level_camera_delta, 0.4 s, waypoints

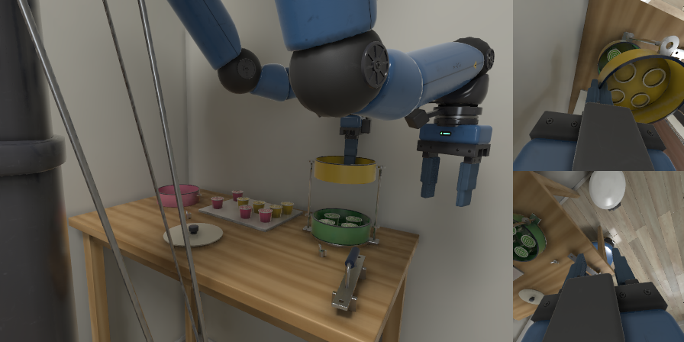R 335 135 524, 0 100 0, 51 0 -86, 50. L 259 125 829, 0 100 0, -46 0 -89, 4. Base. Camera 317, 0 19 98, 100 -2 0

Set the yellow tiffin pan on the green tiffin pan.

R500500500 L500548501500500501496 B500500500
